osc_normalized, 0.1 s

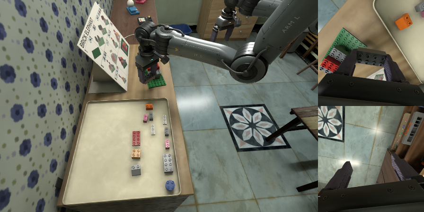R 463 7 127, 0 0 -100, 0 100 0, 94. L 392 484 94, 0 1 -100, -33 95 1, 62. Base. Camera -139 708 609, 54 -29 -79, -45 -89 3

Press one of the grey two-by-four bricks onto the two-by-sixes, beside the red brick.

[0.000, 0.000, 0.000, 0.000, 0.000, 0.000, -1.00, 0.090, -0.093, 0.006, -0.009, 0.006, -0.199, -0.12, 0.000, 0.000, 0.000]
